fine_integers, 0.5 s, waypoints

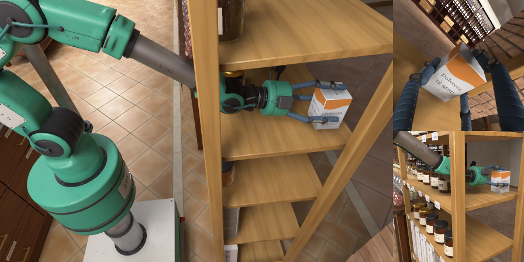R 882 -64 73, 98 -7 -16, 16 -1 99, 87. Camera 501 -580 556, -2 69 -72, 99 -7 -9
88236,-6382,7332,13625,12661,10801,8684

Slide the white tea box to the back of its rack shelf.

88173,-6378,7205,13630,12661,10803,10998
